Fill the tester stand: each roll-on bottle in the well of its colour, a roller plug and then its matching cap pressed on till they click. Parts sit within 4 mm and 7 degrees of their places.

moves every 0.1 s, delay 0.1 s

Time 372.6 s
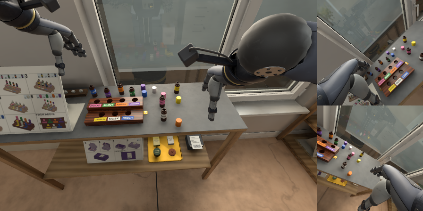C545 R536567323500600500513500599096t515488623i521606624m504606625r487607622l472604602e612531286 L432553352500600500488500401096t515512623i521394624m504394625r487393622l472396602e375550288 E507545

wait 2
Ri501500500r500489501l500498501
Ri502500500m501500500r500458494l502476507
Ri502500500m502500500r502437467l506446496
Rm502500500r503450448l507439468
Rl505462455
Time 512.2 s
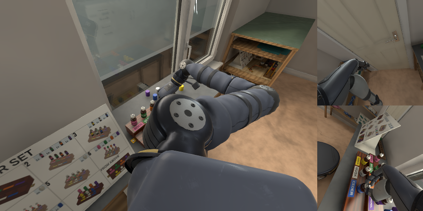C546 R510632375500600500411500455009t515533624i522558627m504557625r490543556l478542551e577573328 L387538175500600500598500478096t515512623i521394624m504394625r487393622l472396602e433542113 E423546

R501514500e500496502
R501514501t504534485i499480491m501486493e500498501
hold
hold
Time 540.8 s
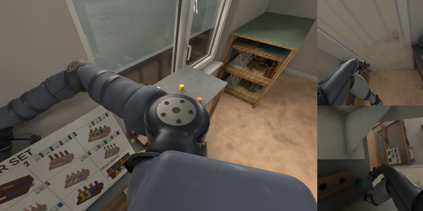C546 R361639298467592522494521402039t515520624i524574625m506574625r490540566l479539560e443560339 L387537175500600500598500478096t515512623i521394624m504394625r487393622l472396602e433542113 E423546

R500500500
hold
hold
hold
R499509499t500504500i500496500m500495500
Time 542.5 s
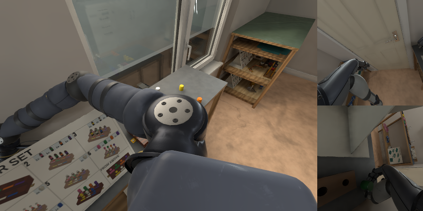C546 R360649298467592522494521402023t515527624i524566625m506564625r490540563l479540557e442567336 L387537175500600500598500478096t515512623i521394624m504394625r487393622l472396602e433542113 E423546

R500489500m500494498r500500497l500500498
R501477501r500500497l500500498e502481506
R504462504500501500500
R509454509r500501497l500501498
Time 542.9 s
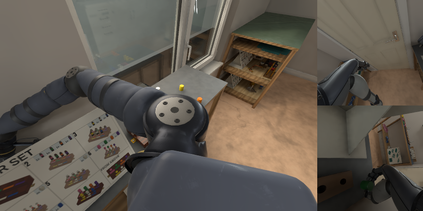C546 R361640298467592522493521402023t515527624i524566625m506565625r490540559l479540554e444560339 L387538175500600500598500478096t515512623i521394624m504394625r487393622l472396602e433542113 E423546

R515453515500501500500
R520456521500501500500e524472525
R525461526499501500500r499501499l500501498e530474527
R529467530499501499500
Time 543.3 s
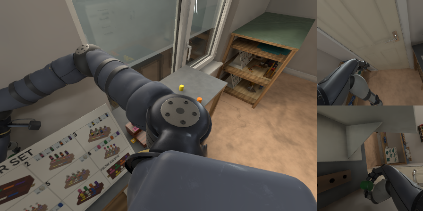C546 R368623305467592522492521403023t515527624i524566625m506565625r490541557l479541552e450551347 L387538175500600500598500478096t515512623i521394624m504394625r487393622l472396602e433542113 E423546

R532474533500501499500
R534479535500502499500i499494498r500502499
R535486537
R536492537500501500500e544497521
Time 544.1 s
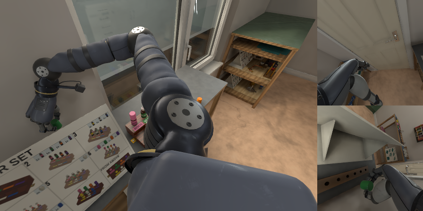C546 R400611338468592523488520403023t515527624i524566625m506564625r490543556l478542551e491547368 L387538175500600500598500478096t515512623i521394624m504394625r487393622l472396602e433542113 E423546

R538500537
R538500536500501500500
R539500535500501500500
R540500535
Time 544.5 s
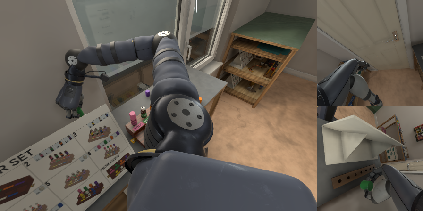C546 R415611352468592523487520403023t515527624i524566625m506564625r490543556l478542551e505550370 L387538175500600500598500478096t515512623i521394624m504394625r487393622l472396602e433542113 E423546

R541500534500502499500
R542501533
R543500531500502499500
R545500527499504500500e540515488
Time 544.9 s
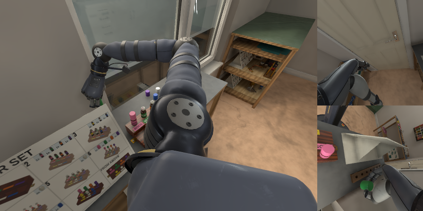C546 R435611368469592524484520403023t515527624i524566625m506564625r490543556l478542551e527555368 L387538175500600500598500478096t515512623i521394624m504394625r487393622l472396602e433542113 E423546

R548500521499509500500
R549500514498513500500
R551500506498515500500
R552500498498515500500
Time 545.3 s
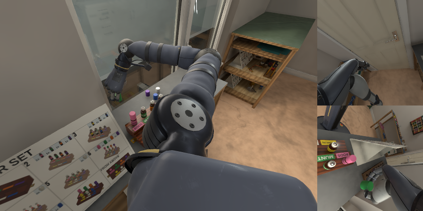C546 R457611375472592526468517407023t515527624i524566625m506564625r490543556l478542551e548563359 L387537175500600500598500478096t515512623i521394624m504394625r487393622l472396602e433542113 E423546

R551501491499515500500e549515464
R547502487498514500500e544515462
R537504487498512500500
R527508490499509500500
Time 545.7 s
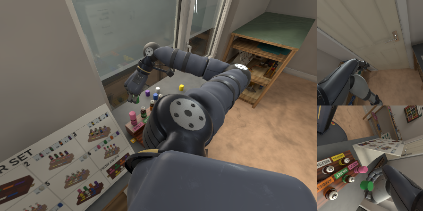C546 R477611370478593529449514415023t515527624i524566625m506564625r490543556l478542551e566568344 L387537175500600500598500478096t515512623i521394624m504394625r487393622l472396602e433542113 E423546

R514509495500505500500
R505508498
R500504500499500500500
Rt502511497i499495499
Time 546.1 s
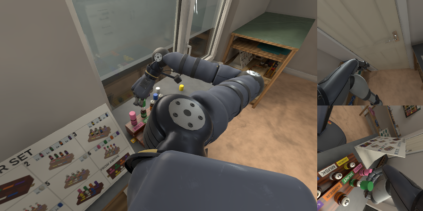C546 R481614369479593530445514418023t515527624i524566625m506564625r490543556l478542551e570569340 L387537175500600500598500478096t515512623i521394624m504394625r487393622l472396602e433542113 E423546

hold
hold
R499507499501500499500
R499515499501500498500
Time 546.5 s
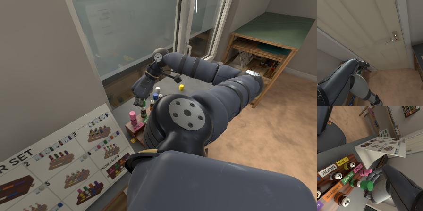C546 R481615369479593530445514417023t516527624i524566625m506564625r490543556l478542550e570569340 L387537175500600500598500478096t515512623i521394624m504394625r487393622l472396602e433542113 E423546

R499518499501500498500
R500517500e499504500
R500514500
R500510500
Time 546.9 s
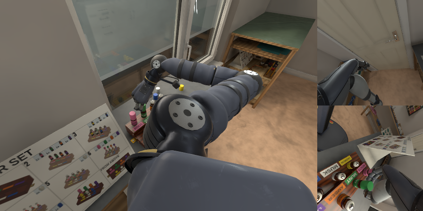C546 R480623369481593531446516418023t516527624i524566625m506564625r490543556l478542550e569569340 L387537175500600500598500478096t515512623i521394624m504394625r487393622l472396602e433542113 E423546

R500505499
hold
hold
R500500500t500508498i499496499m500496499
R500499500t500503500i500499500m500499500
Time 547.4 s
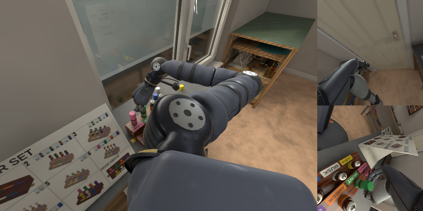C546 R480624369481593531446516418023t516527624i524566625m506564625r490543556l478542550e569570340 L387537175500600500598500478096t515512623i521394624m504394625r487393622l472396602e433542113 E423546

R500498500t500499500i500501500m500501500
R500496500t500498500i500502500m500502500
R500487500t500498500i500502500m500502500
R500478500499501500500i500502500
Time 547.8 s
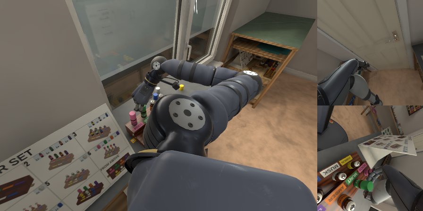C546 R480621369481593531446516418028t516525624i524568625m506567625r490543556l478542550e569569340 L387537175500600500598500478096t515512623i521394624m504394625r487393622l472396602e433542113 E423546

R501481502495505498500m500503500r500499501l500500501
R502490504491510495500i500501500m500503500r500498504l501498503
R503496506489513494500i500501500m500503500l501498505e494497507
R504498507488514495500t500499500r500497504l500499503e494499506
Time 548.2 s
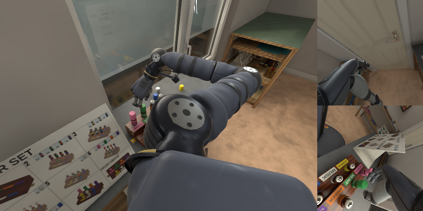C546 R481616370489597522436510424031t516524624i524570625m506570625r490541559l479540553e568567343 L387537175500600500598500478096t515512623i521394624m504394625r487393622l472396602e433542113 E423546

R505499507488514495500r500499505l501498503
R505500506488513496500l500499504
R504500505490511497500r500501503
R503500505492508498500r500500502l500500503
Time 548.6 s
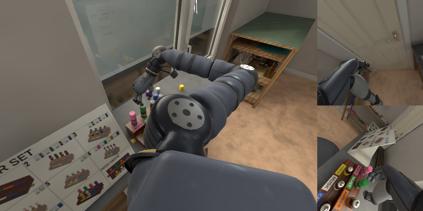C546 R484616372498600506423502436032t515523624i524570625m506571625r490540564l478539558e566566345 L387538175500600500598500478096t515512623i521394624m504394625r487393622l472396602e433542113 E423546

R502501504494505498500r500500502
R502502502496503499500
R501506500
R500509500500501500500
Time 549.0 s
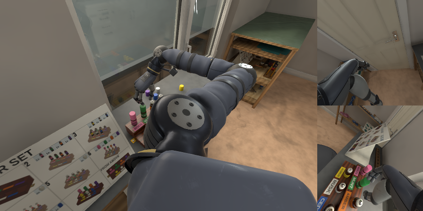C546 R484617373500600500420500440032t515523624i524570625m506571625r490540566l479539560e566566345 L387537175500600500598500478096t515512623i521394624m504394625r487393622l472396602e433542113 E423546

R500512500
R500514500
R501517500
R502521502i500503501m500502501
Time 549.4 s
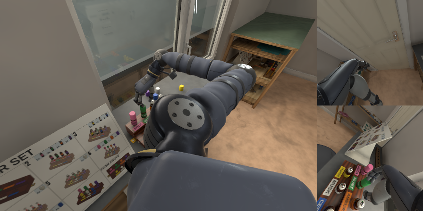C546 R483620373498600499419498441029t515523624i523567624m506567624r490540566l479539560e565566346 L387538175500600500598500478096t515512623i521394624m504394625r487393622l472396602e433542114 E423546

R503521503i500505502m500504502
Ri500507503m500506503
R504520504i501509504m500508504
Ri501510504m501509504
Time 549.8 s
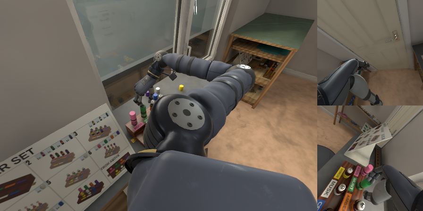C546 R483620373497600499419497441027t515523624i523565623m506566623r490540566l479539560e565567347 L387538175500600500598500478096t515512623i521394624m504394625r487393622l472396602e433542114 E423546

R504518504t500497500i501514504m501513504
R503508504i501516504m501515504e501502499
R503496503i501517504m501515504
R506488504502501497500i501514502m501511503
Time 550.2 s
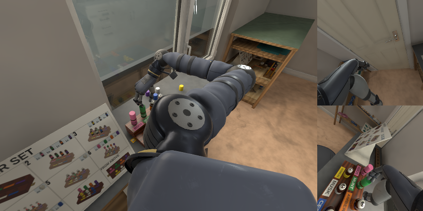C546 R484618373499600499419498441042t515521624i524579627m507578626r490540566l479539560e565567345 L387537175500600500598500478096t515512623i521394624m504394625r487393622l472396602e433542113 E423546

R511483505501503499500i500501500m500504501
R526484510501507499500i500493499m500495499
R540490517501511500500i499491498m499492498
R548497521500513500500
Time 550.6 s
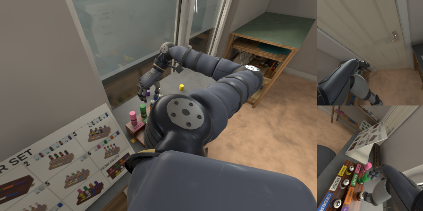C546 R492613376500600500415500447043t515520624i524578627m507579627r490540566l479539560e569566342 L387537175500600500598500478096t515512623i521394624m504394625r487393622l472396602e433542113 E423546

R549500523500513500500e515503479
R549501523500513499500
R549501522500513499500
R549500521500513500500
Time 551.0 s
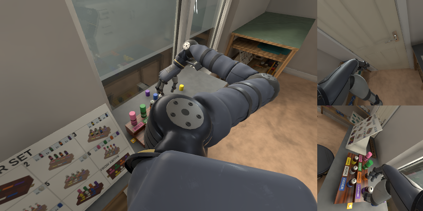C546 R513613386500600500406500465039t515520624i523574625m506574626r490540566l479539560e576566332 L387537175500600500598500478096t515512623i521394624m504394625r487393622l472396602e433542113 E423546

R548500521500513500500
R549501522500513499500
R549502522500513499500
R548506522500513499500
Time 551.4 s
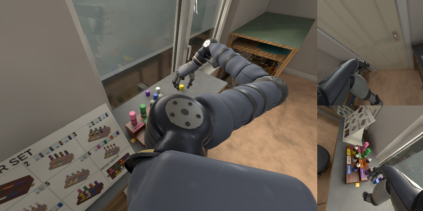C546 R537613396499600499401499486039t515520624i523574625m506574626r490540566l479539560e579566328 L387537175500600500598500478096t515512623i521394624m504394625r487393622l472396602e433542113 E423546

R546512521501513499500
R543520520501513500500
R540528518500513500500
R533535515500513499500
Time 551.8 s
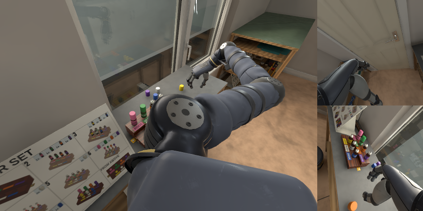C546 R556621405499600500400499506039t515520624i523574625m506574626r490540566l479539560e577569330 L387537175500600500598500478096t515512623i521394624m504394625r487393622l472396602e433542113 E423546

R525540512500513499500
R515537507501511499500
R507530504501508499500
R503520501
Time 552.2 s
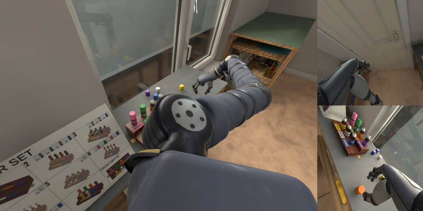C546 R564637408500600500403500522039t515520624i523574625m506574626r490540566l479539560e574576331 L387537175500600500598500478096t515512623i521394624m504394625r487393622l472396602e433542113 E423546

R500511500500501500500
R500504500
hold
hold
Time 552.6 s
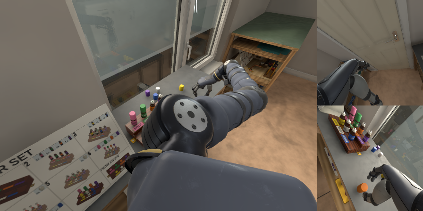C546 R564640409500600500403500523039t515520624i523574625m506574626r490540566l479539560e573578332 L387537175500600500598500478096t515512623i521394624m504394625r487393622l472396602e433542113 E423546

hold
R500508500t500503500i500496500m500495499
R500517500
R500519500i500496500m500495500
R501515500t500503500i500496500m500496500
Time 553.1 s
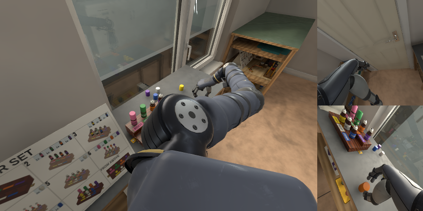C546 R564644409500600500403500523033t516522624i523570625m506570625r490540566l479539560e572579333 L387537175500600500598500478096t515512623i521394624m504394625r487393622l472396602e433542113 E423546

R501510500t499503500i500496500m500496500
R500506500t499503500i500496500m500495500
Rt500504500i500496500m500496500
R500501500t500501500i500496500m500496500
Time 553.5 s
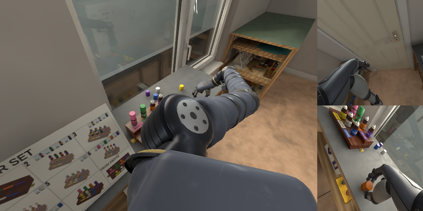C546 R565648409500600500403500523025t515525624i523565625m506564625r490540566l479539560e570582334 L387537175500600500598500478096t515512623i521394624m504394625r487393622l472396602e433542113 E423546

Ri501500500m501500500
Rt501511497i500496498m500496498r500500499l500501499
Rt502522493i499492497m500491496r500500497l501500497
Rt503528490i498488496m499487494l501500497
